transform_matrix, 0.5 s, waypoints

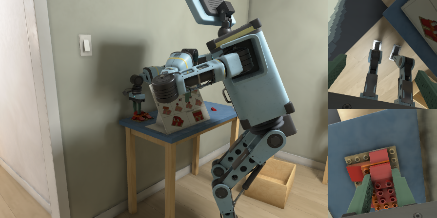R 634 -174 56, 1 0 -100, 82 -57 1, 30. L 279 107 228, 0 0 -100, 0 -100 0, 110. Base. Camera 193 1333 492, 16 -95 -26, -99 -17 1
right matrix: 0.566 0.824 0.007 0.634 0.824 -0.566 0.001 -0.174 0.005 0.005 -1.000 0.056; gripper: 0.030
left matrix: 1.000 -0.001 -0.002 0.279 -0.001 -1.000 -0.001 0.107 -0.002 0.001 -1.000 0.228; gripper: 0.110
base: 0.000 0.000 0.000

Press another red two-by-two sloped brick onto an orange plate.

right matrix: 0.566 0.824 0.000 0.634 0.824 -0.566 0.007 -0.173 0.005 -0.004 -1.000 0.045; gripper: 0.001
left matrix: 1.000 -0.001 -0.003 0.280 -0.001 -1.000 -0.001 0.107 -0.003 0.001 -1.000 0.228
